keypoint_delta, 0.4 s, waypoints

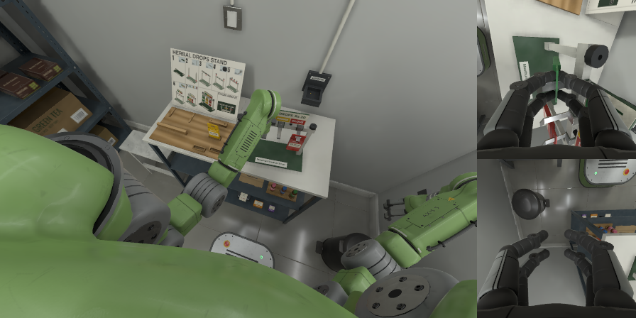R 558 644 129, 0 100 0, -94 0 33, 25, tips 18 -20 147, 18 20 147, -18 21 147, -18 -20 146. L 95 598 477, 8 92 38, 20 -38 90, 0, tips 18 7 146, 18 -7 146, -18 -7 146, -18 7 147. Base. Head 19 61. Camera 794, 0 87 49, 100 0 0

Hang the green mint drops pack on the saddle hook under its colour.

R500500500504500499496500502t500501499i500500500m500500500r500500500 L500500499501498504500501495t500503500i500497500m500497500r500503500 B500500500
